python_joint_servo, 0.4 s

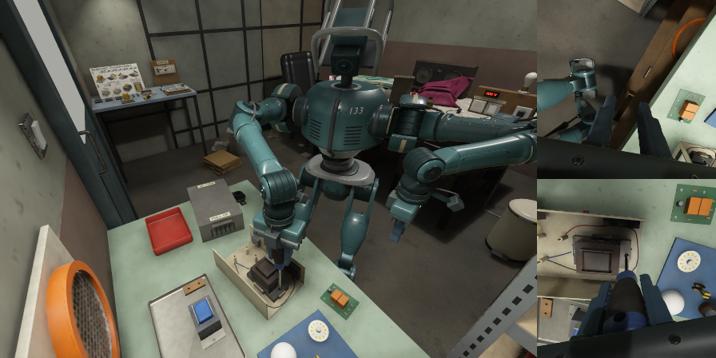R joints 103 -1 -112 51 -65 81 48, 569 5 165, 0 1 -100, 1 100 1, 32. L joints 117 62 -115 124 -80 83 133, 369 253 172, -1 0 -100, 97 -26 -1, 26. Torso joints 373. Base. Camera 925 177 662, -73 -40 -56, -46 89 -3
right.servo_j([1.794, -0.021, -1.957, 0.883, -1.143, 1.417, 0.840])
right.gripper.move(0.032)
left.servo_j([2.040, 1.088, -2.000, 2.158, -1.390, 1.454, 2.322])
left.gripper.move(0.026)
torso.move(0.373)
base.move(0.000, 0.000, 0.000)

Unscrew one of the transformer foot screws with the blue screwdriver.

right.servo_j([1.751, -0.004, -1.870, 0.875, -1.228, 1.458, -0.114])
right.gripper.move(0.000)
left.servo_j([2.040, 1.088, -2.000, 2.157, -1.390, 1.454, 2.321])
